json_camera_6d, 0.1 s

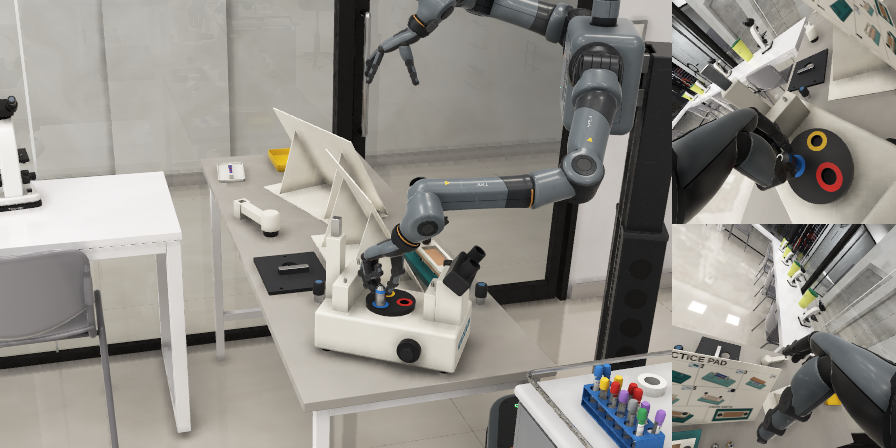R 145 -373 2328, -2 92 39, -98 -9 17, 96, tips 17 -13 122, 29 106 123, 6 107 125, -18 107 121. L 102 138 1993, -2 93 36, 83 21 -51, 15, tips 18 -31 123, 25 -61 124, 6 -64 124, -14 -43 57. Base. Camera 1059, 2 -92 -39
{"right": {"position": [0.145, -0.373, 2.328], "rotation": [-0.190, 0.381, -0.905, -0.982, -0.090, 0.168], "gripper": 0.096, "thumb": [0.017, -0.013, 0.122], "index": [0.029, 0.106, 0.123], "middle": [0.006, 0.107, 0.125], "ring": [-0.018, 0.107, 0.121]}, "left": {"position": [0.102, 0.138, 1.993], "rotation": [0.555, -0.285, 0.782, 0.832, 0.213, -0.513], "gripper": 0.015, "thumb": [0.018, -0.031, 0.123], "index": [0.025, -0.061, 0.124], "middle": [0.006, -0.064, 0.124], "ring": [-0.014, -0.043, 0.057]}, "base": [0.000, 0.000, 0.000]}

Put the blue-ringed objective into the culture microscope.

{"right": {"position": [0.144, -0.372, 2.327], "rotation": [-0.190, 0.382, -0.905, -0.982, -0.089, 0.168], "gripper": 0.096, "thumb": [0.017, -0.013, 0.122], "index": [0.029, 0.106, 0.124], "middle": [0.006, 0.107, 0.125], "ring": [-0.018, 0.107, 0.121]}, "left": {"position": [0.101, 0.141, 1.993], "rotation": [0.556, -0.285, 0.781, 0.831, 0.212, -0.514], "gripper": 0.000, "thumb": [0.016, -0.042, 0.120], "index": [0.025, -0.057, 0.123], "middle": [0.006, -0.057, 0.121], "ring": [-0.013, -0.043, 0.057]}, "base": [0.000, 0.000, 0.000]}
